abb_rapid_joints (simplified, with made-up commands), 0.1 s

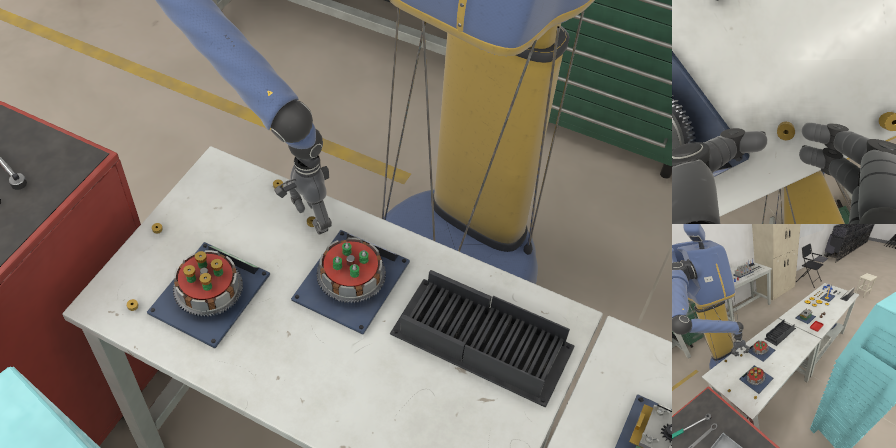R joints 81 25 -121 111 -60 -20 -74, 559 -77 32, -1 0 -100, -39 -92 0, 38, tips 0 -31 158, 15 30 160, -15 30 160. Torso joints 900. Base. Camera 1535 888 1749, -46 -41 -79, -65 76 -3
MoveAbsJ [80.7,25.4,-120.9,111.4,-59.9,-19.8,-74.1], v10, fine, tool0;
g_MoveTo 38.4;
Set_thumb [0.0,-31.2,158.5];
Set_index [15.2,29.8,160.0];
Set_middle [-15.2,29.7,160.0];
Set_torso [899.8];
Set_base [0.0,0.0,0.0];

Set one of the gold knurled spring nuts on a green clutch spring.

MoveAbsJ [79.8,24.8,-122.2,110.2,-58.1,-21.0,-74.9], v150, fine, tool0;
g_MoveTo 38.5;
Set_thumb [0.0,-31.3,158.1];
Set_index [15.2,29.6,160.0];
Set_middle [-15.2,29.6,160.0];
Set_torso [898.9];
Set_base [0.0,0.1,0.0];
